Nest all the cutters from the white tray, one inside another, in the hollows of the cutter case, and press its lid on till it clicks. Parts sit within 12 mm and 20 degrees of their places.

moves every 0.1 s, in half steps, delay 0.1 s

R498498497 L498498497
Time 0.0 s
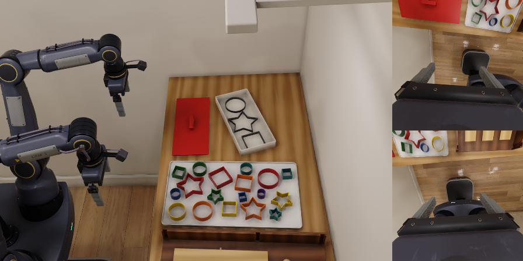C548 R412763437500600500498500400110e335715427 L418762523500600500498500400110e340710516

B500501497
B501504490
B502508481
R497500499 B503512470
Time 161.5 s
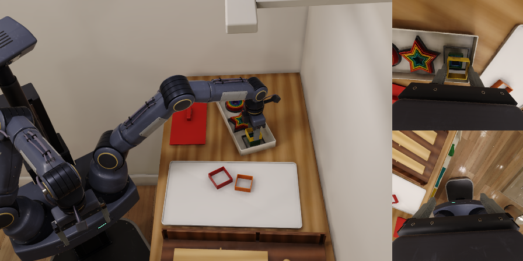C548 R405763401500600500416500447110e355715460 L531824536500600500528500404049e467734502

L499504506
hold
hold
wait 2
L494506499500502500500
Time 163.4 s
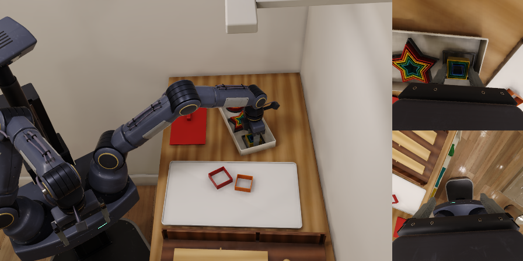C548 R405763401500600500416500447110e355715460 L531834536500600500527500404049e471738502

hold
hold
hold
hold
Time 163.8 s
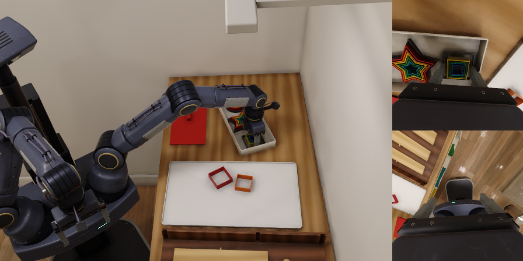C548 R405763401500600500416500447110e355715460 L531834536500600500526500404059e471738502

hold
hold
L497478499
L497458495502500499511
L490446471502508499500
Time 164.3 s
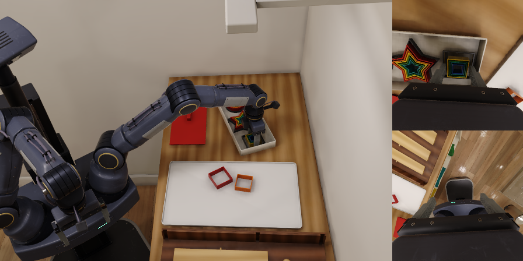C548 R406763401500600500416500447110e355715460 L531831536500600500526500404057e471737502

L482450442500518500500
L477468416500526500500
L474486401500528500500
L471496394498530501500
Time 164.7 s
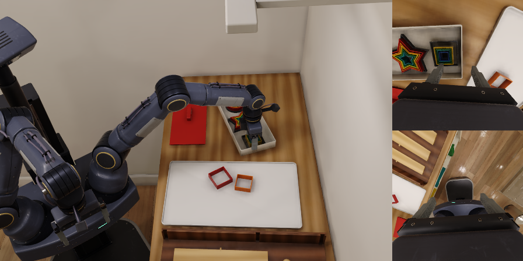C548 R405763401500600500415500447110e355715460 L528823523500600500513500401068e464729498

L471496394498532501500
L471498396500532500500
L471500394500530500500
L473504403500528500500
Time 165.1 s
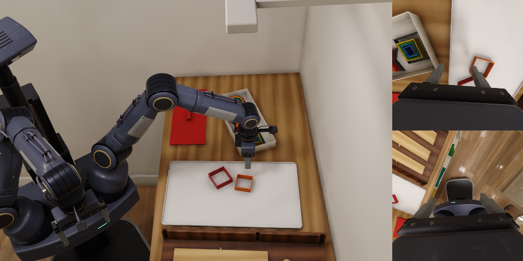C548 R405763401500600500416500447110e355715460 L522823501500600500491500400068e457723493

L475510413500526500500
L482518442500518500500
L491522470498508501500
L494516487
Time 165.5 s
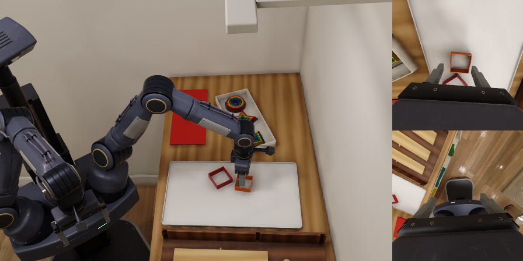C548 R405763401500600500416500447110e355715460 L518827486500600500475500403068e455722488

hold
hold
L498496501
L498500501
L500512500
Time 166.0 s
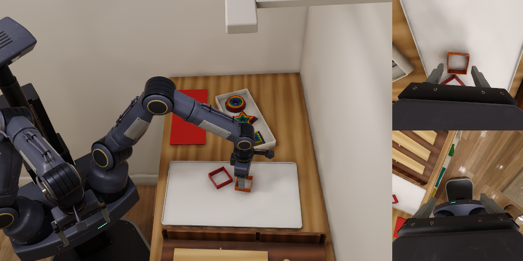C548 R405763401500600500416500447110e355715460 L518828485500600500475500403068e455722488

L499526498502498499500
L497528499
L497524502
L497512502
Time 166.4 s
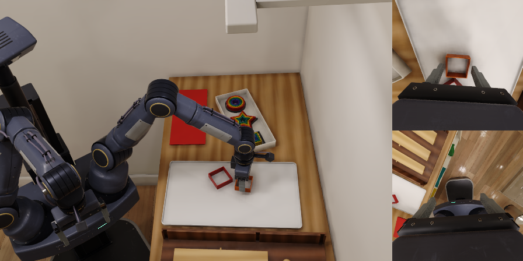C548 R405763401500600500416500447110e355715460 L518833485500600501476501403068e458724487

hold
L497498499
L497498499500500500485
hold
hold
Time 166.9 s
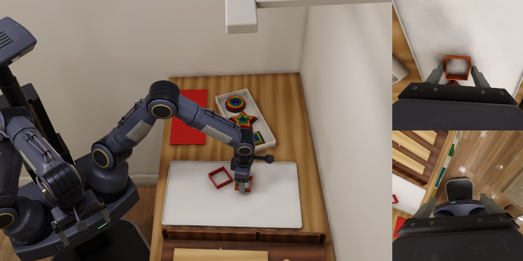C548 R405763401500600500416500447110e355715460 L518834485500600500476500403068e458724486

hold
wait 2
L498498501499500498494
hold
hold
